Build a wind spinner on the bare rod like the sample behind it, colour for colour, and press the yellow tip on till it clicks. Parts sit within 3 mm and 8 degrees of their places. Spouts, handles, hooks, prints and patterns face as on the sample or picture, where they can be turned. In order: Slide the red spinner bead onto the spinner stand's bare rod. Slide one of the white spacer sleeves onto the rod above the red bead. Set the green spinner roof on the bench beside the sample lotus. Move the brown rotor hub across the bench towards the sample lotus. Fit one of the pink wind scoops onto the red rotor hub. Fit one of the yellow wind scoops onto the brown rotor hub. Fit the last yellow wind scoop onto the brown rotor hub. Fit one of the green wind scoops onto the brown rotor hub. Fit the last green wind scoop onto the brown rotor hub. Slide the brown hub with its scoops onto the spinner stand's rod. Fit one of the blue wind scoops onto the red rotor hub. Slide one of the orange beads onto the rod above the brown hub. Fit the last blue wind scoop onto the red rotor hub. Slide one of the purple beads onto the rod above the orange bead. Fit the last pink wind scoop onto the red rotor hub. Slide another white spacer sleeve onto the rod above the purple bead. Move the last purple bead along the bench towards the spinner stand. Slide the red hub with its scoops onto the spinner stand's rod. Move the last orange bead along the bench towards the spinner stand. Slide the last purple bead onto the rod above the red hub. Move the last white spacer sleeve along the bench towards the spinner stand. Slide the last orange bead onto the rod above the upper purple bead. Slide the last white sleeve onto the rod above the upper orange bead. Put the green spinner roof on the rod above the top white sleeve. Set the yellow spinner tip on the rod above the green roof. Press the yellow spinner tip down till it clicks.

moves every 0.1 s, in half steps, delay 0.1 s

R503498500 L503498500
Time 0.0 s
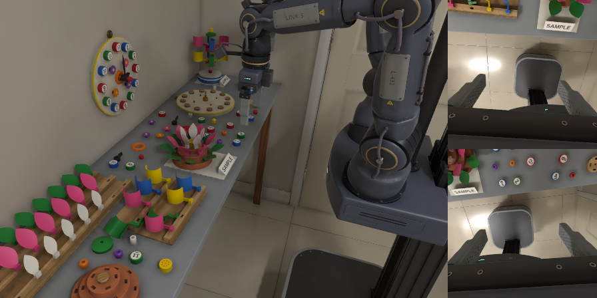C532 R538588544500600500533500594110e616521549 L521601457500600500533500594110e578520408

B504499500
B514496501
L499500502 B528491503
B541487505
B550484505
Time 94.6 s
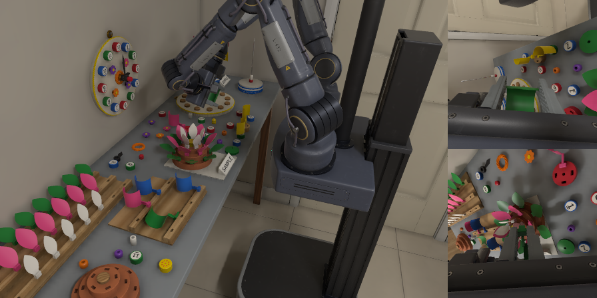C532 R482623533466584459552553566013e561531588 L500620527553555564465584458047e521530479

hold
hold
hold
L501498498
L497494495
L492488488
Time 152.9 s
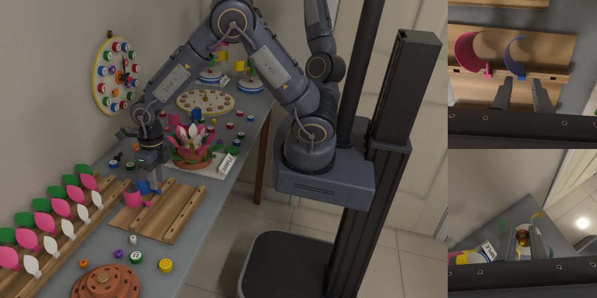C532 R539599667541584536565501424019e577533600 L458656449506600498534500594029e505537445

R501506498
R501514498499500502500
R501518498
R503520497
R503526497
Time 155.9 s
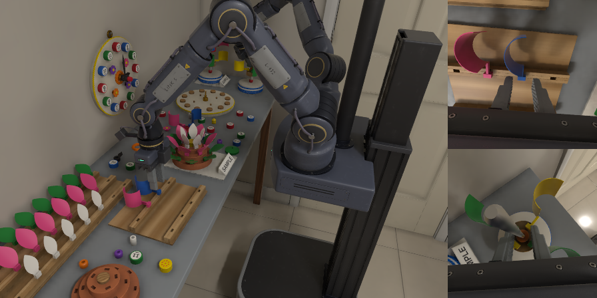C532 R539639666541584535565500424025e569544610 L458656449506600498534500594029e505538445

L503516497502500501500
L504522498
L504524498502500501500
R501498498 L503522500
L503516500
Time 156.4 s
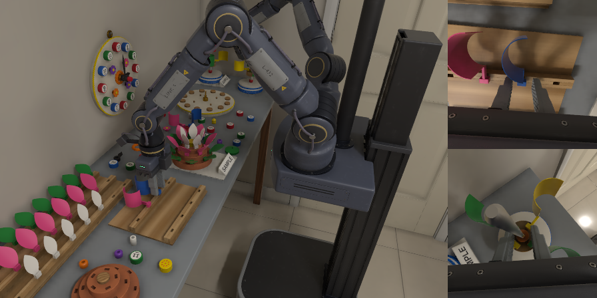C532 R539639666541584535565500424025e569544610 L459661449506600499534499594029e503540445

L501508498
L501502498
hold
L501500498500500500471
hold
hold
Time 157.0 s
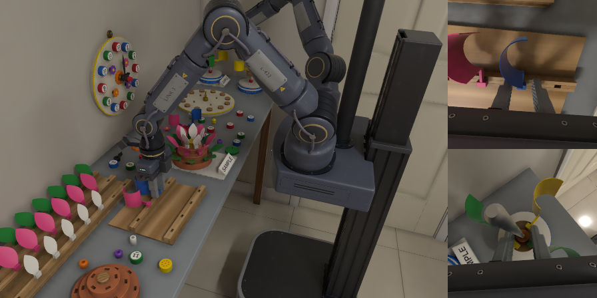C532 R539639666541584535565500424025e569544610 L459663449506600499534499594022e502541445

hold
L503498500
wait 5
L503500497
hold
hold
R501486498 L501488498
R501470498 L501474498
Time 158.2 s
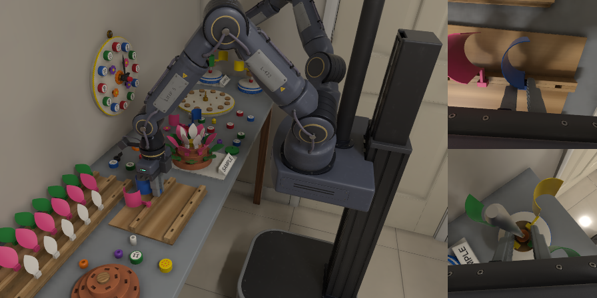C532 R539639666541584535565500424025e569544609 L459663449506600499534499594013e502541445

R498448496 L501460498
R492428491 L500446500
R480414478 L500426506500498500500
R472420458497500503500 L501410514500494500500
R487450429488500514500e535466474 L504404532500486500500
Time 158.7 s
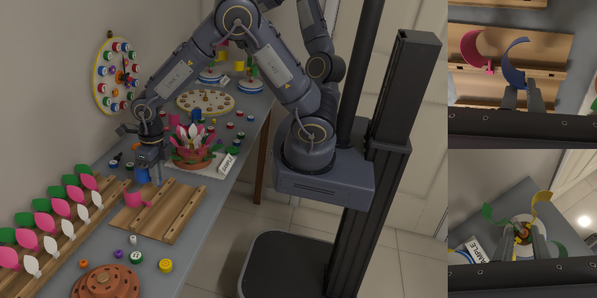C532 R536622663540584535565501424025e572537603 L459648450505600499533499595013e512532444

R509486403479500522500 L507408550500480500500
R519506396477500525500 L509430570500472500500
R517510389476500529500 L507450585499466502500
R519512388474502531500 L509474591499464502500
R518510392474502528500 L509490591500464503500
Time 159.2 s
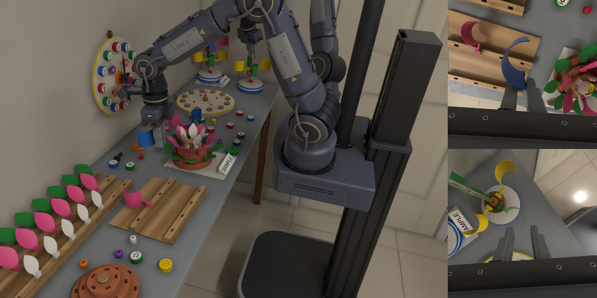C532 R538619636520596518565501424025e589526591 L460628468505600499508501600013e520526451

R516508401477500525500 L509498591502464501500
R513506417480500520500 L509500589502464501500
R509504440486500514500 L509500591500464503500
R508502462491500511500 L509498591499464502500e503508565
R505500481 L509498591500464500500
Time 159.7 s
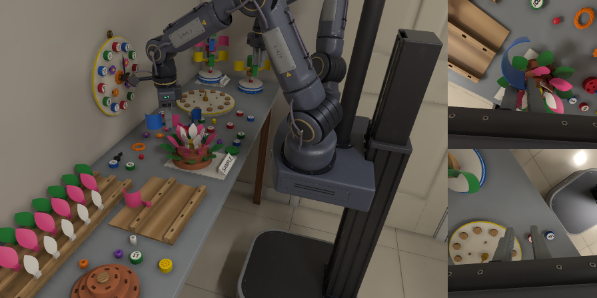C532 R541621614502600501565500424025e599521581 L462628494503600500474501597013e520527466

L509500589500464503500
L509500591500462503500
L511498590500464503500
L511500590500464500500
L511506590500464500500
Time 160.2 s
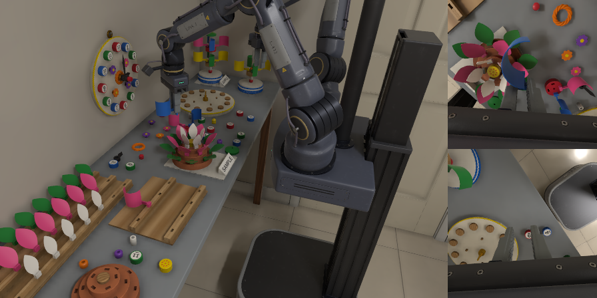C532 R541621613500600500565500424025e599521580 L465628519502600500443501582013e521532483

L508524587500464503500
L509542583500466503500
L507566569502472501500
L506586552502478501500
L502588528502488501500
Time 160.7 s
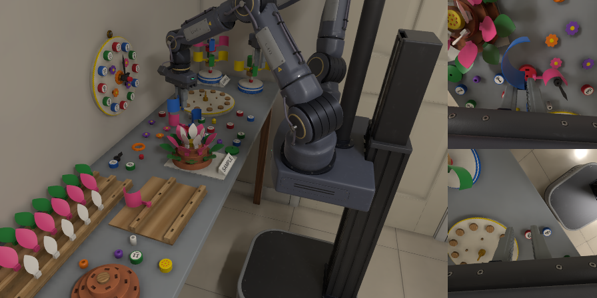C532 R541621613500600500565500424025e599521580 L467640542501600500420501561013e520544501

L502578510502494501500
L502556501
L503534500
L501514498
hold
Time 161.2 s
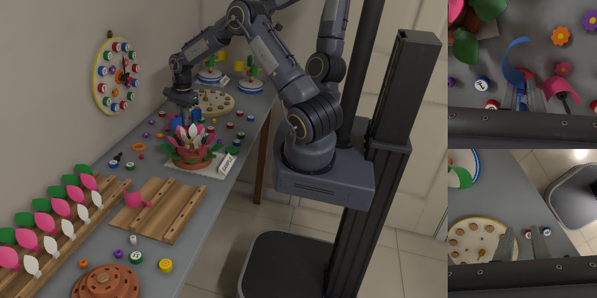C532 R541621613500600500565500424025e599521580 L467656545500600500418500557013e517551506

hold
hold
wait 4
L500506497
L500512497500502500500
L501514498
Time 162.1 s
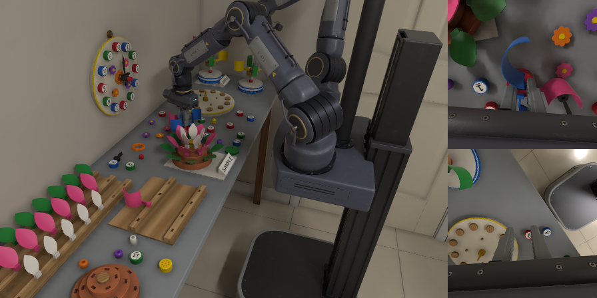C532 R541621613500600500565500424025e599521580 L467658544500600500418500557013e516552506

L503514497
L503514497
L500514497
L500516497
L501520498
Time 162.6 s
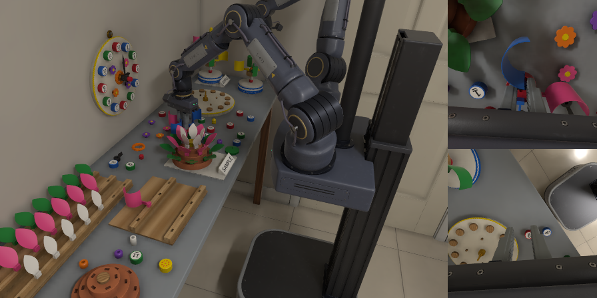C532 R541621613500600500565500424025e599521580 L467662544501600500418500558013e515554507

L501522498
L500522497
L500518497
L500518497499500502500
hold
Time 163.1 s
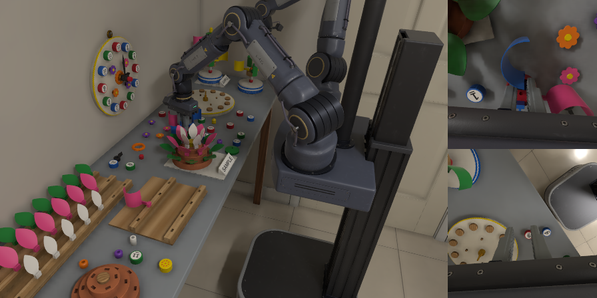C532 R541621613500600500565500424025e599521581 L467663544500600500418500558013e515555508

hold
L501508496
L501500496500500500510
L501498496500500500507
hold
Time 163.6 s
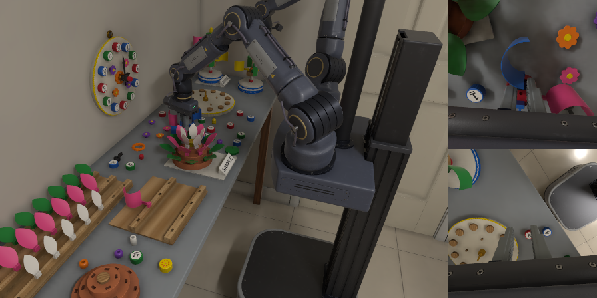C532 R541621613500600500565500424025e599521581 L467663544500600500418500558013e515555507

L501498498
hold
hold
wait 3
R500500494502496501511 L503488497
R496504489502492501500 L503472497
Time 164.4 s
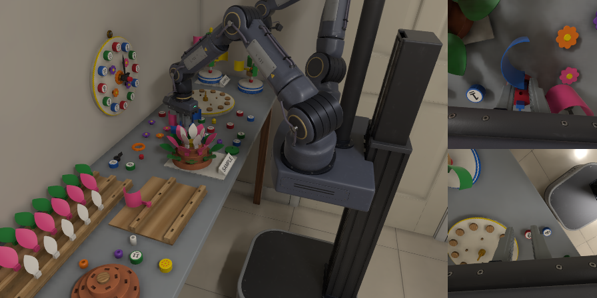C532 R541621613500600500565500424025e599521580 L467663544500600500418500558020e515554507

R494506479503484503500 L501448496
R491508474507476504500 L500428494500502500500
R487512466509470505500 L499410486500504500500
R484514463509468505500 L498404472500508500500
R484514463509466505500 L494410451500516500500
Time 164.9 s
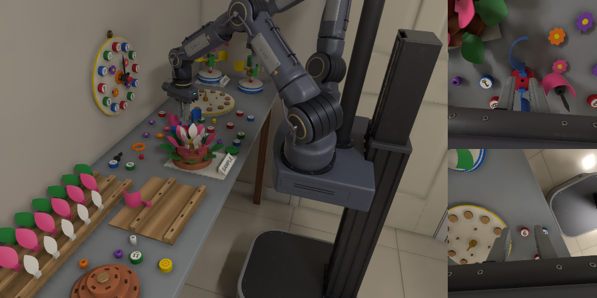C532 R538624607497600505580506440036e600521579 L467645542500600500420500560020e520543500

R484514460509464505500 L493422431501524498509
R484514460510466503500 L491444414500528497500
R483514462512466505500 L490464403500532497500
R484514463510466506500 L488480396500534497500
R484514460509466505500 L488492396498536499500
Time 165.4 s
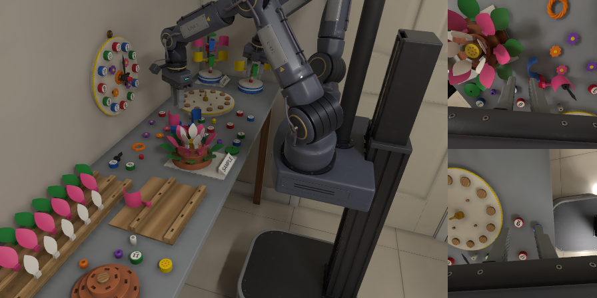C532 R533629597489599513594514470036e599521580 L464629521501600501438500578029e520531481

R484516460509466505500 L490498394498536499500
R484516460509464505500 L490498394500536497500
R484514460509464505500 L490498397501536498500
R484514460509466505500 L488500393501536498500
R484514460509466505500 L488500396500534497500
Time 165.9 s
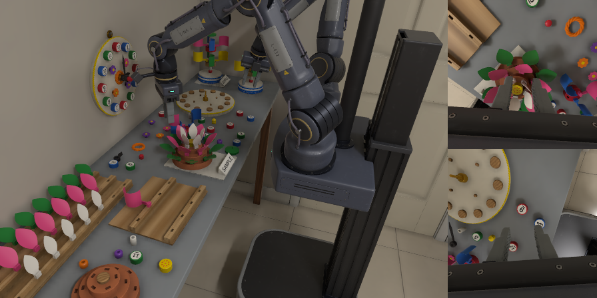C532 R528633586480597516598519505036e595522583 L460628492503600501468501595029e519528463

R484516460509464505500 L488498393500536497500
R483516462509466505500 L488498396498536499500
R483514462509466505500 L490500397498536499500
R482514459510464506500e464510522 L490502394500536497500
R485514459510466506500 L488506396501536498500
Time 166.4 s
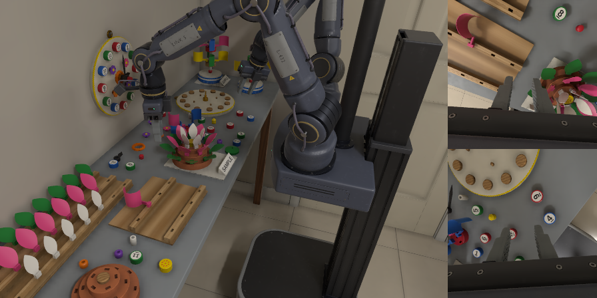C532 R523638576470594516590522539036e587524587 L457628463505600499501501600029e518528448

R485516462509466505500 L488522399500534500500
R484514460510466503500 L489540407498532499500
R484514460509464505500 L492564423498528499500
R484516460509464505500 L494582442500520500500
R484516460509466505500 L498584465500512500500
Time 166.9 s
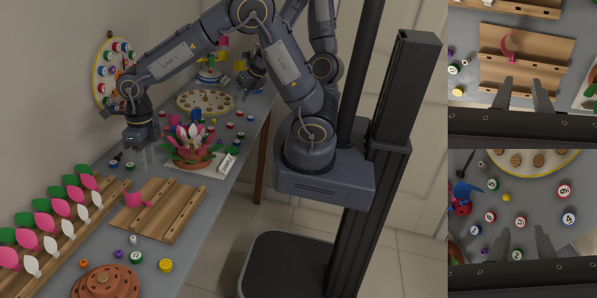C532 R518642565461591513571521568036e575527590 L453640439506600498530500595029e510534440

R484514460509466505500 L500574484500506500500
R485514462509466505500 L501552496
R485514462510464506500 L503532500
R485514459510464506500 L503514500
R485516459509466505500
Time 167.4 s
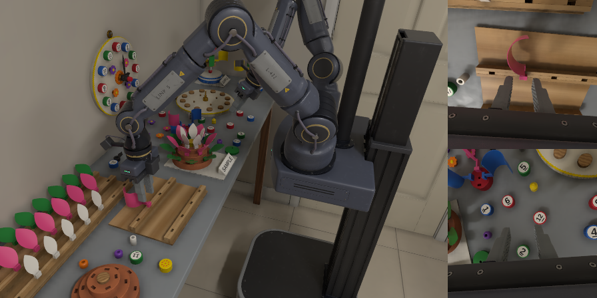C532 R513646553453588507543516589036e561533592 L453656435507600498534500594029e504540439

R484516460509466505500
R485514462509466505500
R487514460509466505500
R485516459510464503500
R485516459510464503500
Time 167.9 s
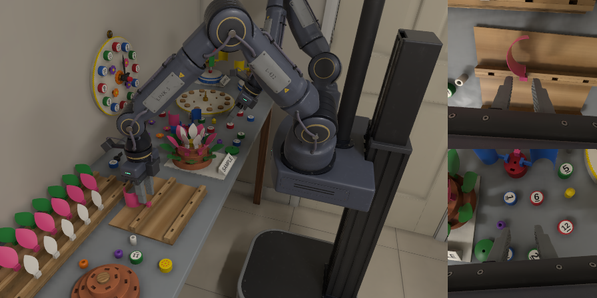C532 R509651542448586499511508599036e548540590 L453656435506600498534500594029e504540439

R487516460509466505500
R490520463508470506500
R490524471506476505500
R496526483503486503500
R500524494502494501500
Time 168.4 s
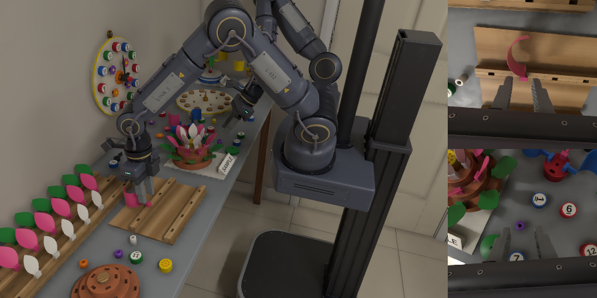C532 R505657532447584491483500599036e537548588 L453656435506600498534500594029e504540439

R503514500
R503504500
hold
hold
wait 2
R502500504 L503498503
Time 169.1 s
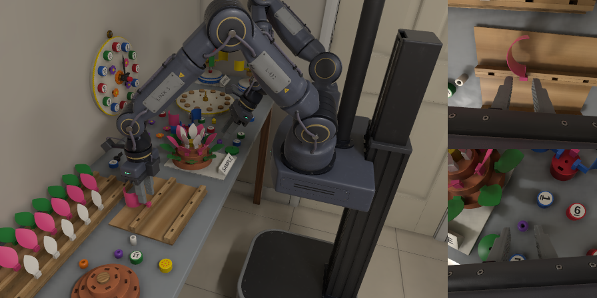C532 R505660532446584490482500598036e535551588 L453656435507600498534500594029e504540439

hold
hold
R502498501 L502498501
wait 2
R496508499
R491516498
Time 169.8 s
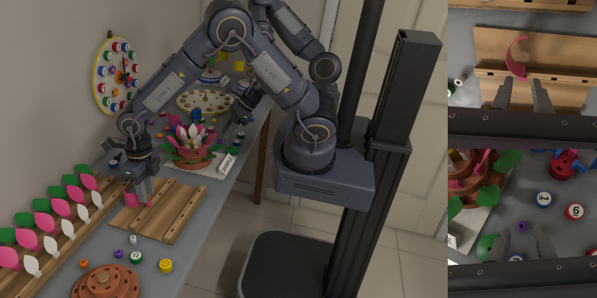C532 R505660532446584490482500598036e534551588 L453656435507600498534500594029e504540439

R487522497
R487524497
R488522498
R491516498
hold
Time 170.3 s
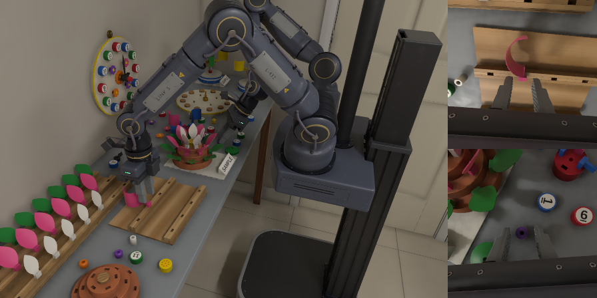C532 R501666532446584490482500598036e529558588 L453656435507600498534500594029e504540439

hold
R503498500500500500464
hold
hold
hold
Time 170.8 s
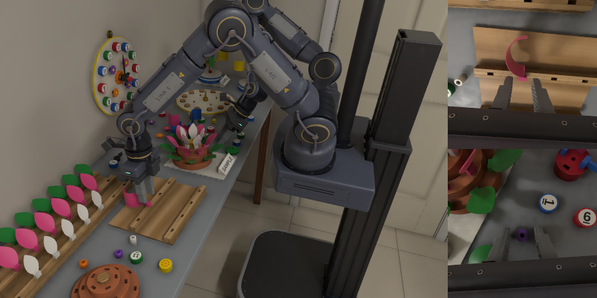C532 R500667531446584490482500598027e529558588 L453656435507600498534500594029e504540439

hold
hold
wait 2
R503488500
R503474500e519466493
R503450503e539440488
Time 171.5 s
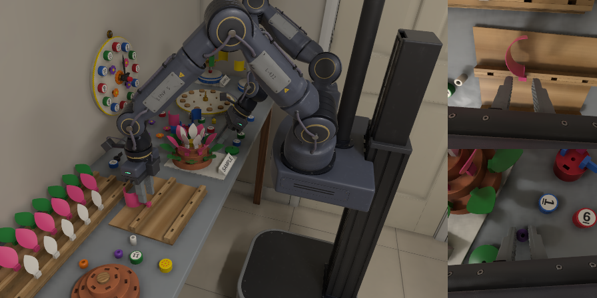C532 R500665531446584490482500598018e531555587 L453656435507600498534500594029e504540439

R504430508500502500500
R507416526500510500500
R513412547500518500500
R519426568500526500500
R523442585500532500500
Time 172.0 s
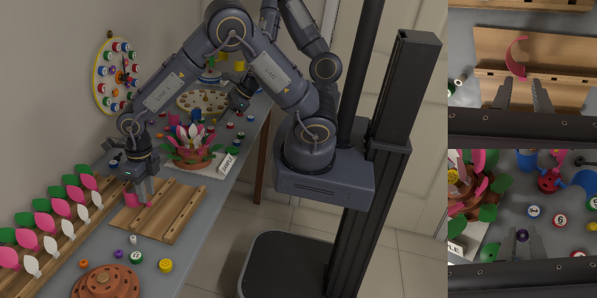C532 R502645539446584495492500600018e556532586 L453656435507600498534500594029e504540439

R523458590500534500500
R524464593500536500500
R525466594500536500500
R525466594501536498500
R525468592501536498500
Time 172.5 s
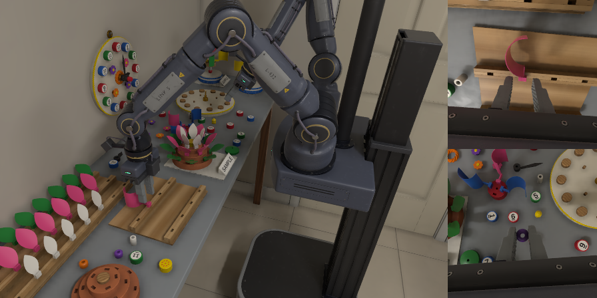C532 R509634564447584513524500597018e582523585 L453656435507600498534500594029e504540439

R525466594500536500500
R526466593502536501500
R528466591502536501500
R528466594501536498500
R528466594501536498500
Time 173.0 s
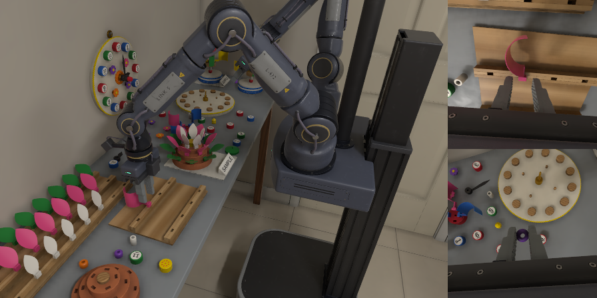C532 R515625590455584530556500583018e599520579 L453656435507600498534500594029e504540439

R528466591500536500500
R529464593500536500500
R528466591500534500500
R528466591502536501500
R528464591503536500500
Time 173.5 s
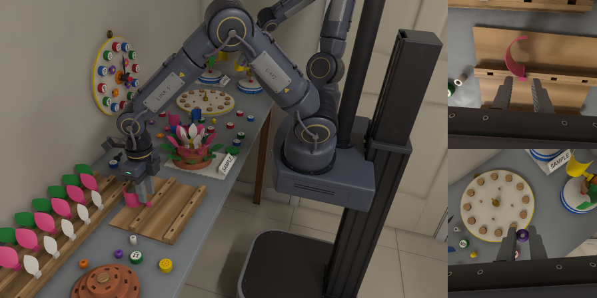C532 R522615615468584543580500560018e604520576 L453656435507600498534500594029e504540439

R530466588501536498500
R529466590500536500500
R529466590502534501500
R529466587502534501500
R531464591500536500500
